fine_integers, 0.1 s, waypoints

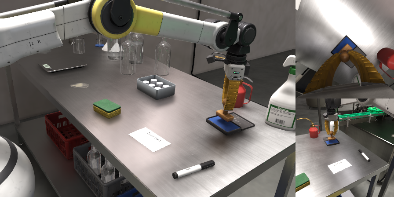R 516 -645 81, 1 -1 -100, 100 4 1, 22. Camera -410 -465 522, 90 10 -43, 13 -99 4
51594,-64543,8060,21734,22525,29,2246

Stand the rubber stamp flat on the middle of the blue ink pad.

51381,-64373,7082,21473,22719,15,0
